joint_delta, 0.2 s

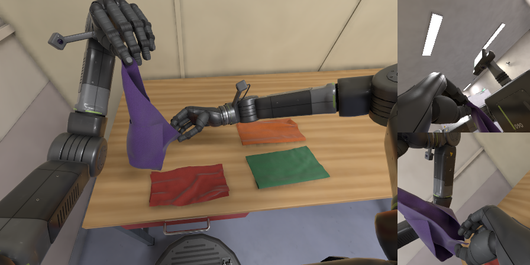R joints 97 37 -123 98 25 43 136, 379 19 1029, -70 70 -16, 71 71 0, 17, tips 15 32 124, 21 63 125, 4 65 125, -12 62 121, -28 64 109. L joints 65 4 -17 70 152 -109 -37, 360 75 1253, -80 -46 -38, 32 20 -93, 0, tips 15 -42 125, 20 -54 127, 5 -44 123, -12 -47 122, -28 -49 109. Torso joints 303. Base. Head -6 49. Camera 87 -9 1389, 63 -7 -77, -10 -99 0

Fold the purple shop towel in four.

R500500500500500500500499t500503499i500498500m500498500r500497500l500497500 Lt503474489i500518493m500502499l500500500 B500500500
